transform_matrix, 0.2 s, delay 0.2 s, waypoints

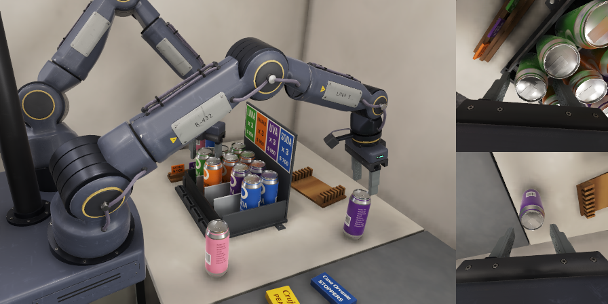R 694 -305 989, 20 -6 -98, 33 94 1, 60. L 463 90 940, 1 0 -100, 48 -88 0, 73. Base. Camera -62 -770 1467, 52 73 -45, 83 -56 4
right matrix: -0.923 0.328 0.202 0.694 0.321 0.945 -0.064 -0.305 -0.212 0.006 -0.977 0.989; gripper: 0.060
left matrix: 0.879 0.477 0.007 0.463 0.477 -0.879 0.003 0.090 0.008 0.001 -1.000 0.940; gripper: 0.073
base: 0.000 0.000 0.000

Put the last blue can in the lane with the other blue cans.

right matrix: -0.923 0.328 0.202 0.693 0.321 0.945 -0.064 -0.305 -0.212 0.006 -0.977 0.990
left matrix: 0.883 0.469 0.000 0.463 0.469 -0.883 0.000 0.091 0.000 0.000 -1.000 0.943; gripper: 0.075
base: 0.000 0.000 0.001
